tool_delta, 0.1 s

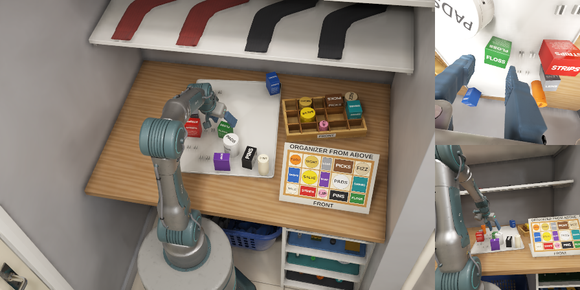R -128 1431 1225, 16 93 34, -90 0 43, 59. Base. Camera 1526, -7 79 61, 100 9 0

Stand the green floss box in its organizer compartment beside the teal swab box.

R501500502 B500500500
